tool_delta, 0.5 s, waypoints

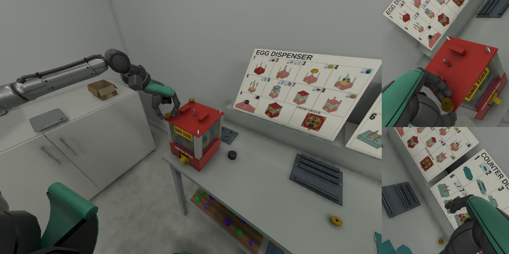R 570 224 98, -1 100 -1, 16 1 99, 96, tips 15 -12 123, 24 106 124, 6 106 126, -10 41 66, -22 39 60. L -99 286 411, -3 100 0, -88 -3 -47, 27, tips 15 -26 124, 23 -67 125, 6 -67 125, -10 -42 61, -22 -40 56. Base. Head 25 34. Camera 1311, -3 65 76, 100 5 0

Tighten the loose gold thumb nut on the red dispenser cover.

R500500500500500500499t500500500i500500500m500500500r500500499l500500500 L499498498501501384479t500495500i500505500m500505500r500501504l501501504 B500500500 E499500
